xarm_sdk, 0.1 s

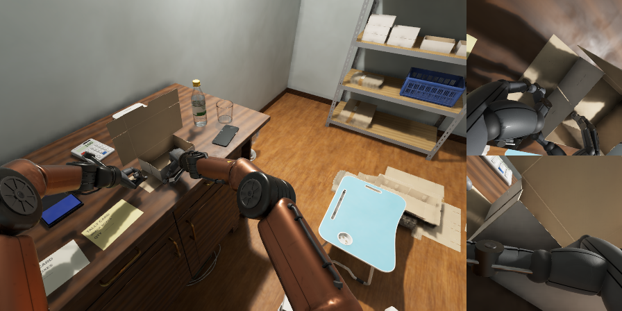R 740 96 9, 37 20 -91, 80 43 42, 48, tips 87 -15 61, 17 44 104, 5 47 106, -11 48 102. L 671 186 77, 70 -71 -8, 6 -6 100, 0, tips 28 -65 79, 24 -92 102, 5 -34 54, -8 -32 50. Camera 61 -14 637, 74 -13 -66, -17 -99 0
right.set_servo_cartesian([739.9, 96.1, 9.4, 155.3, 0.2, 118.4])
right.set_gripper_position(505)
right.move_thumb(87.3, -15.4, 61.4)
right.move_index(17.0, 43.5, 103.6)
right.move_middle(4.7, 46.7, 105.8)
right.move_ring(-10.9, 48.4, 102.3)
left.set_servo_cartesian([670.8, 186.1, 76.9, 94.6, 0.1, 44.7])
left.set_gripper_position(0)
left.move_thumb(28.0, -65.3, 79.2)
left.move_index(24.3, -92.3, 101.5)
left.move_middle(4.7, -34.0, 53.9)
left.move_ring(-8.1, -31.5, 49.8)

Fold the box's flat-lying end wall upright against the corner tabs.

right.set_servo_cartesian([739.0, 96.6, 1.5, 155.9, 0.0, 118.5])
right.set_gripper_position(558)
right.move_thumb(87.1, -16.3, 61.3)
right.move_index(18.1, 46.8, 104.3)
right.move_middle(1.7, 53.2, 109.3)
left.set_servo_cartesian([652.5, 209.3, 71.3, 100.5, 0.2, 44.8])
left.move_thumb(27.9, -65.0, 79.8)
left.move_index(24.4, -92.2, 101.5)
left.move_middle(4.7, -34.0, 53.8)
left.move_ring(-7.9, -30.9, 50.5)
